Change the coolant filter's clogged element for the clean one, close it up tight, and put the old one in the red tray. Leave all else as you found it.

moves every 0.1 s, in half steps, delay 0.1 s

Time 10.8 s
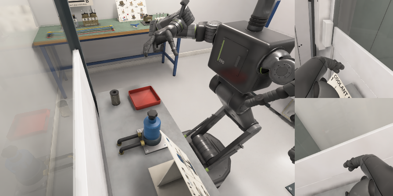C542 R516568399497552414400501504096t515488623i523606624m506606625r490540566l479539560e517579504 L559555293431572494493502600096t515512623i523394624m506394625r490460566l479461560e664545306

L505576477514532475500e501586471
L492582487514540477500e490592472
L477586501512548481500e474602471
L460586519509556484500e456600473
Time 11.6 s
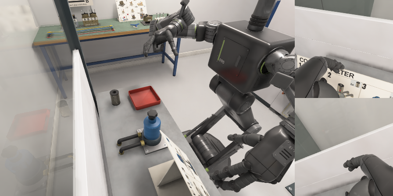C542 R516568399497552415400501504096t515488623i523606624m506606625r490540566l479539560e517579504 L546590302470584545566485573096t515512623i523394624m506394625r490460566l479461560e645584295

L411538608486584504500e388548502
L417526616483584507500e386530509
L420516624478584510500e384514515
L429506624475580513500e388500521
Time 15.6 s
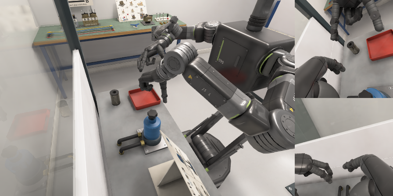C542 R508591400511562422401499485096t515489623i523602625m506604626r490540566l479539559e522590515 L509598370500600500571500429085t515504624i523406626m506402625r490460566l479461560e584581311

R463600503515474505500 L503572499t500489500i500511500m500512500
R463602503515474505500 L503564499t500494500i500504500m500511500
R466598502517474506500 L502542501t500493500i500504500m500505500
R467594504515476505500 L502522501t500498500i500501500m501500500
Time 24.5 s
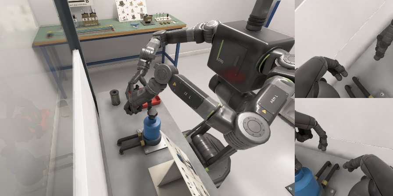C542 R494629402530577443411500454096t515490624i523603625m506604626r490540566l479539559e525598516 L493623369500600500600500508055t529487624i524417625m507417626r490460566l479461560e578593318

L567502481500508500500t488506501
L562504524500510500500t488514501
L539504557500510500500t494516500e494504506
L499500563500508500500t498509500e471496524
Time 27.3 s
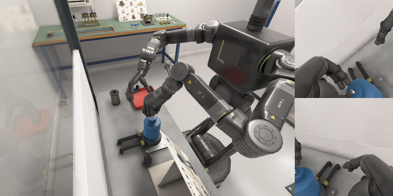C542 R495629401530577443411500454096t515490624i523603625m506604626r490540566l479539559e525598516 L509623369500600500588499547013t515467624i524439626m506439625r490460566l478461560e576593321

L502492501498388499500e432414562
L503492499498410499500e451410549
L503492497498452499500e474442529
L503494497498486499500
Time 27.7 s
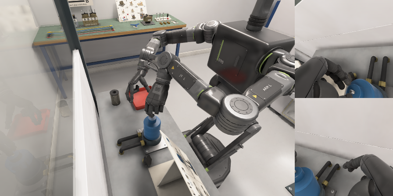C542 R494629402530577443411500454096t515490624i523603625m506604626r490540566l479539559e525598516 L508622370500600500537500593014t515467624i524439626m506439625r490460566l478461560e565578331

hold
hold
hold
L495498488501500503500t500502500i500498500m500498500e504486493
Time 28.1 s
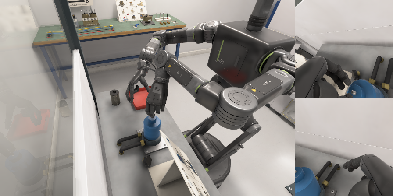C542 R495629401530577443411500454096t515490624i523603625m506604626r490540566l479539559e525598516 L508622369500600499534500594014t515467624i524439626m506439625r490460566l478461560e565578331

L488496473503498505500t500507500i500493500m500493500e509472486
L476494450506494508500t500513500i500488500m500488500e519462473
L467494433507492511500t500516500i500484500m500484500e522458471
L461502420508490513500t500517500i500484500m500484500e527468467
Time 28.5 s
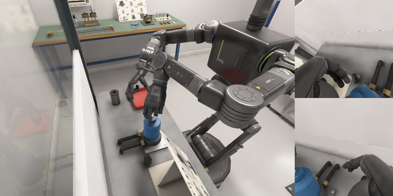C542 R494629402530577443411500454096t515490624i523603625m506604626r490540566l479539559e525598516 L504621362496600502532499595032t515477624i524430626m506429625r490460566l478461560e569570326

L462516416510490516500e528498465
L471538421508492513500e525522468
L482562433i500498500e521540475
L493578451e513552485
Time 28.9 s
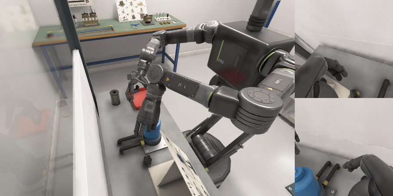C542 R495629401530577443411500454096t515490624i523603625m506604626r490540566l479539559e525598516 L496627345487599508526496596059t515491624i524416626m506416625r490460566l478461560e574573320

L505592464499500502500e515556486
L510586474e514546490
L511578480e510540495
L509560486e507530498
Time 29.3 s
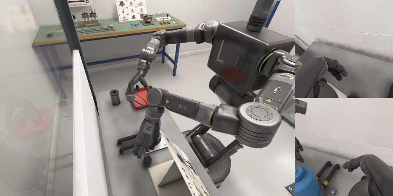C542 R495629401530577443411500454096t515490624i523603625m506604626r490540566l479539559e525598516 L496646338487599507526496596060t515491624i524416626m506416625r490460566l478461560e576583318

L507538492
L504516495
hold
hold
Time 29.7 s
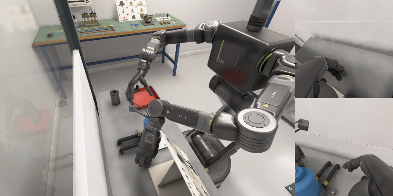C542 R495629401530577443411500454096t515490624i523603625m506604626r490540566l479539559e525598516 L497653336486599507526496596060t515491624i524416626m506416625r490460566l478461560e577586318

hold
L508506501500498500500
L514516502500496500500
L522528505502494501500
L523536505502494501500
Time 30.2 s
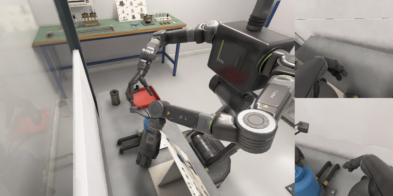C542 R495629401530577443411500454096t515490624i523603625m506604626r490540566l479539559e525598516 L499656337486599507524496597060t515491624i524416626m506416625r490460566l478461560e578588318

L522538503500496500500
L516534501t500497500i500502500m500503500
L513528500t500491500i500508500m500509500
L509522499t500488500i500511500m500512500
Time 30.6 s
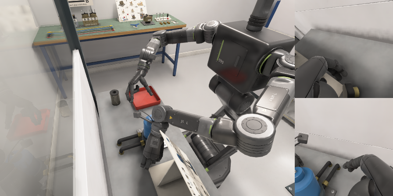C542 R495629401530577443411500454096t515490624i523603625m506604626r490540566l479539559e525598516 L503664337486599507522496598057t515490624i524417626m506418626r490460566l478461560e579592318

L506512500t500489500i500512500m500512500
Lt500490500i500513500m500513500
Lt500501500i500507500m500501500
Lt501489498i499503499m500504498r500500499l501500499
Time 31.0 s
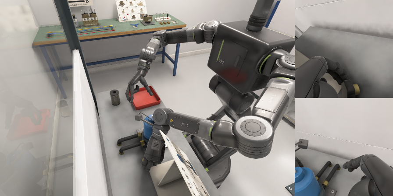C542 R495629401530577443411500454096t515490624i523603625m506604626r490540566l479539559e525598516 L504666337486599507522496598038t514482625i524430626m506429627r490460566l478461560e579593318

L500496500t502476494i498506497m499508495r500500497l501500497
L496484499t504466490i498511496m499514494e493486502
L489466501t503469491i498514496r500500497l501500497
L484438503t503469490i498517496m500517495r500500497l501500498
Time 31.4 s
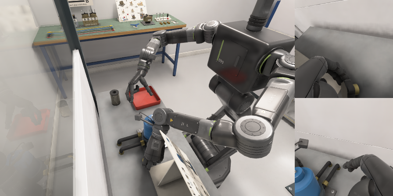C542 R495629401530577443411500454096t515490624i523603625m506604626r490540566l479539559e525598516 L503664337486599507522496598035t515479624i524429625m506429625r490460563l479461557e578591318

L481416507r500500497l500500498
L481402513r500500497l500500498
L485396520e486446506
L489394522r500499497l500499498
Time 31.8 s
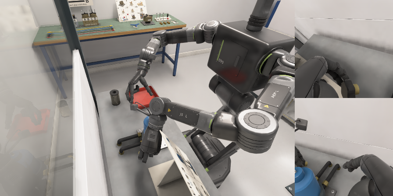C542 R495629401530577443411500454096t515490624i523603625m506604626r490540566l479539559e525598516 L499647339486599507522496598035t515479624i523429626m506429626r491460560l479461554e576582318

L491390522
L500394521500498500500
L510400520500500500500t502469490r499499498l500499499e496450505
L517426514495512496500
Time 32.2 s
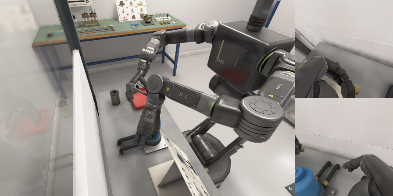C542 R495629401530577443411500454096t515490624i523603625m506604626r490540566l479539559e525598516 L497624344486599507521496598035t515479624i523429626m506429626r491459558l479460552e574571319

L518456508489522494500
L518476504486530491500m500517494r500498499l500499499
L516482503484534491500
L516484503484534491500
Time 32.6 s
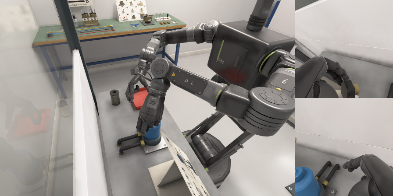C542 R495629401530577443411500454096t515490624i523603625m506604626r490540566l479539559e525598516 L501615345491600501538502593035t515479624i523429626m506429626r490457556l478458551e576566318

L518484504484532491500
L518486502486532491500
L520486502486534491500
L522488503484534491500e519484485
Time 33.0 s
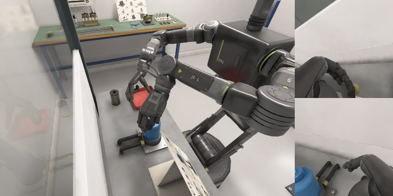C542 R495629401530577443411500454096t515490624i523603625m506604626r490540566l479539559e525598516 L504613345497600491559509580035t515479624i524429626m507429626r490457556l478458551e580564315

L522490503483534493500e519480487
L525490502483534493500
L525490502484534491500
L527492500484532491500
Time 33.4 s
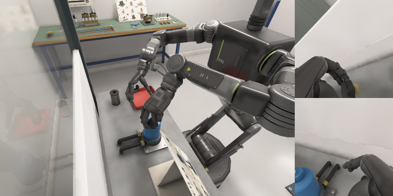C542 R495629401530577443411500454096t515490624i523603625m506604626r490540566l479539559e525598516 L509611346500598479579513560035t515479624i524429626m507429626r490457556l478458551e584560312

R503498497 L527492502486532491500
R506498487 L527492502486534491500
R514498471504500501500 L527490502486534491500
R523498447505500504500 L527490500484534491500
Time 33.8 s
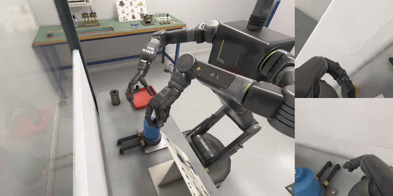C542 R495629400529577443411500454096t515490624i523603625m506604626r490540566l479539559e524598513 L514609346500595468592513538035t515479624i524429626m507429626r490457556l478458551e589559309

R530498426507500504500 L527492500484532491500e525486487
R536500413509500505500 L527492500484532491500e525486489
R537504411509500505500 L529492501484534491500e527490488
R532514426507500504500 L528492503486534491500e530494484
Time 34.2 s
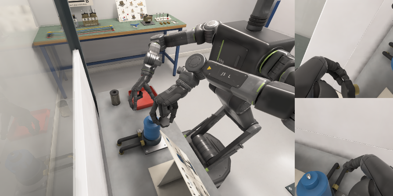C542 R502629384527581448411500454096t515490624i523603625m506604626r490540566l479539559e519601497 L519608345497591458599509513035t515479624i524429626m507429626r490457556l478458551e595556306

R526522445505502504500 L528492503486534491500e530496486
R520534462 L527492502486532491500e529494488
R517538472t500503501i501499500m500498500 L522492503485528493500
R513536479t500508501i501493500m500492500 L518492504489522494500
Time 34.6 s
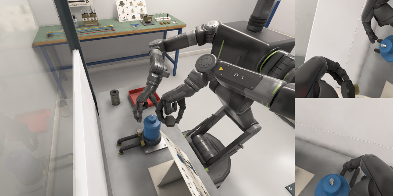C542 R506636372525583450411500454096t515490624i523603625m506604626r490540566l479539559e519605486 L525607345491586450599503488035t515479624i524429626m507429626r490457556l478458551e601555303

R509528484t500512501i500491500m500489500 L511494504495514496500
R507514492t500511500i500493499m500489500 L506496502
Rt500509499i500492499m500488500 L504498501498502499500
Rt500497500i500490500m501489500
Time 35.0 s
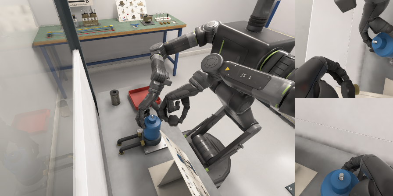C542 R508641370525583450411500455077t516500625i524592626m506592626r490540566l479539559e520608484 L526606345488584447598500479035t515479624i524429626m507429626r490457556l478458551e603555303

Rt500506501i500499501m500498500
Rt500521501i499495501m500494499r500501498l500500498
Rt501535498i499490500m500489498r500500497
R504496501t502535497i499486500m500485498r500500497l501500497
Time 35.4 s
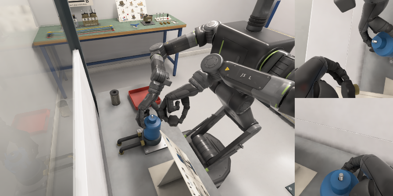C542 R508641370525583450411500454075t515501625i524591626m506591625r490541565l478540558e520608484 L526606345488584447598500479035t515479624i524429626m507429626r490457556l478458551e603555303

R502482501i499485500m500484498r500500497
R500464500i499484500m500483498r500500497l501501498
R500434500l501501498
R501410503r500501497l500500498
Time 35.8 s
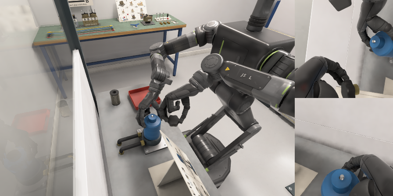C542 R508636369526583450411500455073t514503625i524591626m506592625r490540561l479540555e519604484 L526606345488584447598500479035t515479624i524429626m507429626r490457556l478458551e603555303

R501396503l500500498
R501392503
R502390501t503532497r500501497l500501498
R501392504
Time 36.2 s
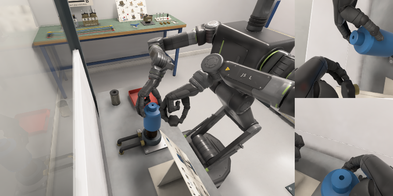C542 R508615369525583450411500455073t515503625i524591626m506592625r490541558l478540553e515593482 L527606345488584447598500479035t515479624i524429626m507429626r490457556l478458551e603555303

R495404522
R490420545500502500500
R482458576500508500500r500501499l500501499
R477496598500510500500 L501496504
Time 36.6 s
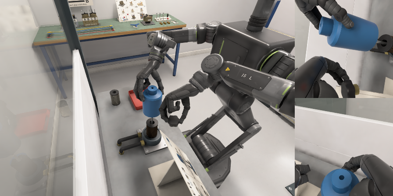C542 R506597375524583450410500456073t515503625i524591626m506592625r490542556l478541552e514584488 L527606345488584447598500479035t515479624i524429626m507429626r490457556l478458551e603555303

R473526605498510499500
R475542597498512499500
R481564578500512500500
R488582557502512501500
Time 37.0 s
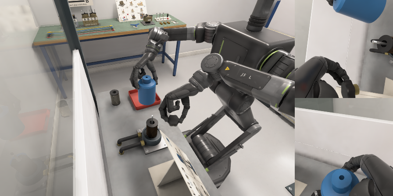C542 R500604396520583447407499464073t515503625i524591626m506592625r490543556l478542551e519590508 L526606345488584447598500479035t515479624i524429626m507429626r490457556l478458551e603555303

R495598536502510501500
R498600518500510500500
R501602511500510500500
R499592508500510500500
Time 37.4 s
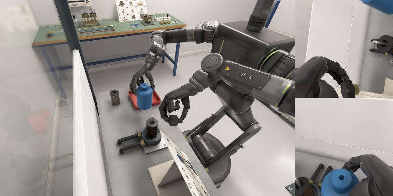C542 R499625403516583446404500471073t515503625i524591626m506592625r490543556l478542551e525600514 L526606345488584447598500479035t515479624i524429626m507429626r490457556l478458551e603555303

R500568506
R503544503500504500500
R503520503
hold
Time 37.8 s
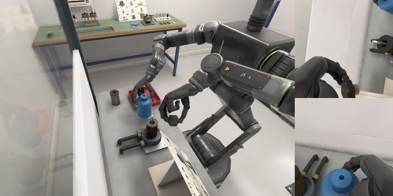C542 R498639403514583446403500476073t515503625i524591626m506592625r490543556l478542551e527606514 L526606345488584447598500479035t515479624i524429626m507429626r490457556l478458551e603555303

hold
hold
R502510501
R502528501502500501500e503506499
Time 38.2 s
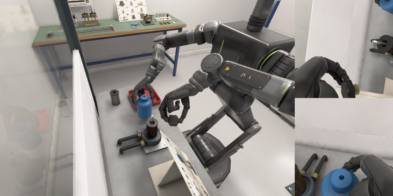C542 R498640404513583446403500476073t515503625i524591626m506592625r490543556l478542551e527606514 L526606345488584447598500479035t515479624i524429626m507429626r490457556l478458551e603555303

R504544501
R502550501 Li499515496m499517493
R504542501502500501500
R502526501t503524499i499488500m500487499
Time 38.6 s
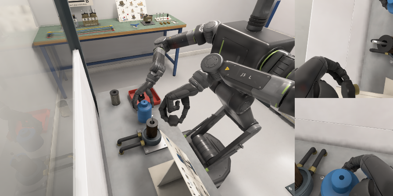C542 R498651404513584447403500475073t515503625i524591626m506592625r490543556l478542551e529610514 L526606345488584447598500479035t515479624i524429626m506429625r490457556l478458551e603555303

R502510501t501508500i500496500m500496500
Rt500499500i500501500m500501500
Rt499499500i500501500m500501500
Rt499499500i500502500m500502500
Rt500498500i500502500m500502500
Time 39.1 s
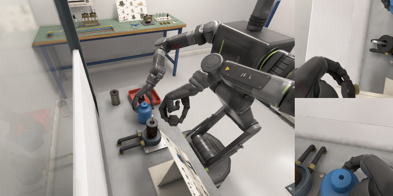C542 R498652403513584447403500476079t516500625i524594625m506594625r490543556l478542551e529610514 L526606345488584447598500479035t515479624i525429626m506429625r490457556l478458551e603555303

Rt500495500i500506500m500507500r500499502l500499501
Rt500490499i500509500m500510500r500497503l500500503
Ri500508500r500498506l500499504
Rr500499504l501498506
hold
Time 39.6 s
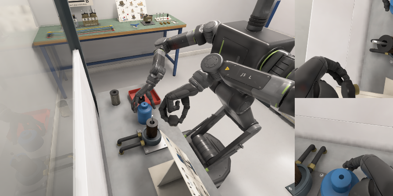C542 R499652404513584447403500476096t515490624i524603625m506604625r490540561l478541555e529610514 L526606345488584447598500479035t515479624i525429626m506429625r490457556l478458551e603555303

Rr500501504l500500502
Rl500500502
hold
Rr500500502
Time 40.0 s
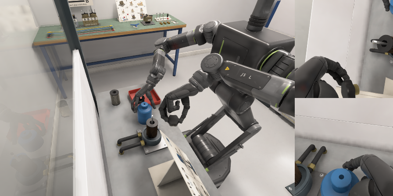C542 R498652404513584447403500476096t515490624i524602625m506604625r490540566l478540559e529610514 L526606345488584447598500479035t515479624i525429626m506429625r490457556l478458551e603555303

Rr500499502
Rl501499501
R502496501
R501484503
R500466506t500505501i500499500m500497500
R499440510498496499500t500510501i500493500m500492500
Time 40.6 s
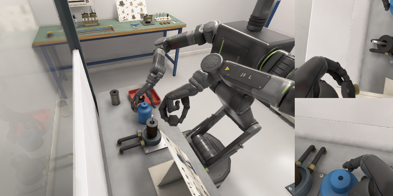C542 R498649404513584447403500476096t516491624i524601626m506604625r490540567l479539560e529609514 L526606345488584447598500479035t515479624i525429626m506429625r490457556l478458551e603555303

R500422506498492499500t499512501i500491500m500488500
R504420480498486499500t499504500i500493499m500490500
R510432449498482499500t500502499i500499499m500495500
R517460419498480499500m501500500 Lt504469491i498516496
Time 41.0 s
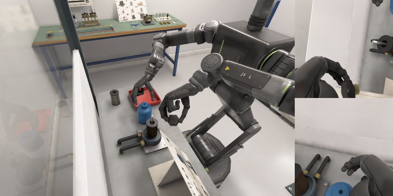C542 R499634400519583447406500467076t515500625i524592626m506592625r490540567l479539560e524601512 L526606345488584447598500479035t515479624i525429626m506429625r490457556l478458551e603555303

R520486406498482499500t500504500i500499500m500498500r500500499l500500499
R520502406498486499500t500502500i500498500m500499500
R521508416498488499500t500506501m500497500
R518516437497492501500t500501500i500498500m500499500
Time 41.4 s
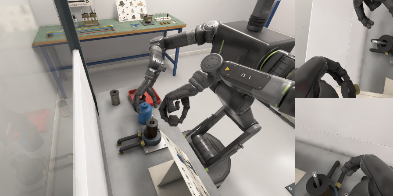C542 R503633380525582449410500456072t515504625i524591625m506590625r490540566l479539559e520603495 L526606345489584447598500479035t515480624i525430626m506429625r490457556l478458551e603555303

R516526457t500499500i500499500
R516534469500500500500m500501500
R515536473t500502500i500497500m500497500
R513534479t500508500i500492500m500491500
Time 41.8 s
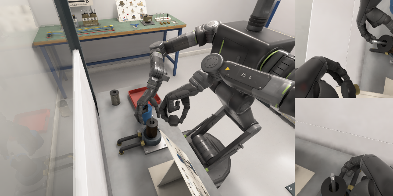C542 R507640372526582449411500454071t515504625i524590625m506589625r490540566l479539559e520607487 L526606345488584447598500479035t515480624i525430626m506429625r490457556l478458551e603555303

R511528485t500511500i500488500m500488500
R506514494t500511500i500488500m500488500
Rt500510500i500488500m500488500
Rt500501500i499500500m500499500
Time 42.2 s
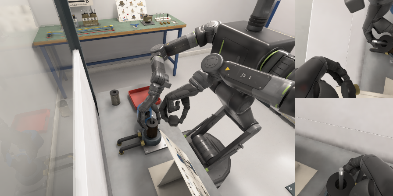C542 R508644370526582449411500455050t515513625i524577626m506578626r490540566l479539559e521610485 L526606345488584447598500479035t515480624i525430626m506429625r490457556l478458551e603555303

Rt500508499i499499499m500497498r500501499l500501499
Rt501515498i499496499m500495498r500500497l501500497 Lt502468490m499516494
R502498501t501515498i500494499m500493498l501500497
R500496500t501516498i500491499m500490498r500500497l501500497
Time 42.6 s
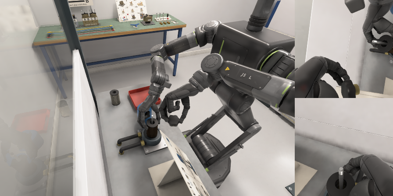C542 R508644370526582449411500455049t515514624i524578625m506579625r490540563l479539557e521610485 L526606345488584447598500479035t515480624i525430626m506429625r490457556l478458551e603555303

R500482500r500500497l500500498
R501464503r500500497l500500498
R501438503t501517497r500500497l500500498
R501416503
